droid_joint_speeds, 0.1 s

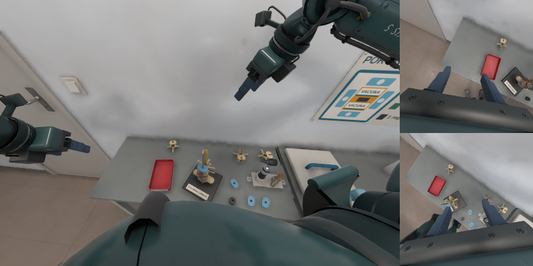R joints 118 71 -89 124 -78 87 29, 404 -254 457, 37 18 -91, 44 -90 0, 66. L joints 121 70 -117 129 79 -69 -129, 430 262 340, 43 -7 -90, -17 -99 -1, 66. Torso joints 477. Base. Camera 107 -23 646, 67 -20 -72, -29 -96 0

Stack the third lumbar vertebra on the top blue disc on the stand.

[-0.13, 0.20, -0.03, 0.05, -0.06, -0.10, -0.30, 0.40, 0.00, -0.01, 0.00, 0.00, 0.00, -0.01, 0.01, 0.40, -0.001, 0.000, 0.000, 0.00]
